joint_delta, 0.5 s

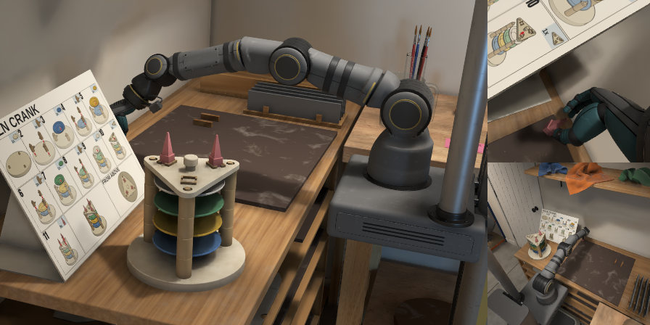R joints 0 68 -4 40 35 38 -47, 725 50 931, 8 4 -100, 90 42 9, 32, tips 13 17 104, 18 61 105, 3 61 105. Torso joints 589. Base. Camera -5 1542 1589, 24 -89 -39, -96 -28 6

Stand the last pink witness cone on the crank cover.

R505561514463503477484499t500500500i500500500m500499500 B500500500
